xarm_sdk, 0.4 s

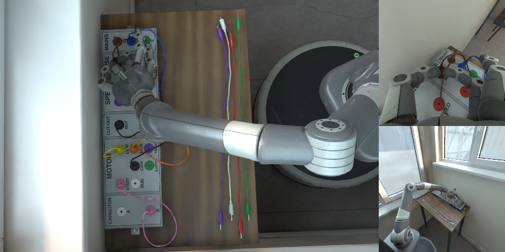R 667 -381 80, 12 -82 -56, -98 -18 6, 4, tips 0 -15 159, 30 94 176, 0 12 161, -30 94 176. Base. Camera 614 12 1373, -4 -11 -99, -90 43 -1
arm.set_servo_cartesian([666.7, -380.8, 80.0, 173.7, -55.7, -74.3])
arm.set_gripper_position(21)
arm.move_thumb(0.0, -15.4, 158.9)
arm.move_index(30.3, 94.3, 176.0)
arm.move_middle(0.0, 11.6, 161.2)
arm.move_ring(-30.3, 93.9, 176.3)
base.move(0.0, 0.0, 0.0)

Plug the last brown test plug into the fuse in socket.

arm.set_servo_cartesian([666.8, -380.7, 73.4, 173.9, -55.7, -74.4])
arm.set_gripper_position(0)
arm.move_thumb(0.0, -5.5, 152.6)
arm.move_index(30.3, 93.3, 176.4)
arm.move_middle(0.0, -4.4, 151.8)
